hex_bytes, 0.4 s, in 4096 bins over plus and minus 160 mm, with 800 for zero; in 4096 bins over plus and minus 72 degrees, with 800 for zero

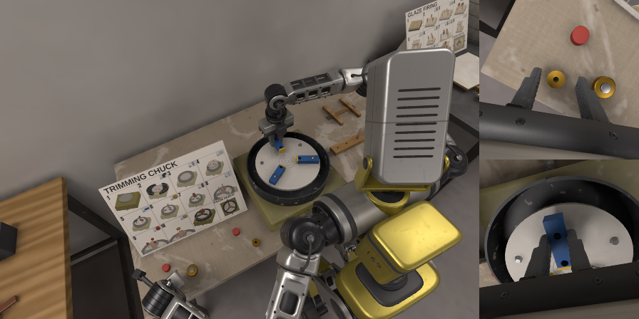R 51 716 597, 0 100 0, 90 0 43, 23. L -327 848 140, -26 93 27, 73 0 68, 48. Base. Camera 895, -10 80 59, 99 12 0

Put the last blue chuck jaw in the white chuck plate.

81A8067FF800800800E1D800800800800800800900800800800
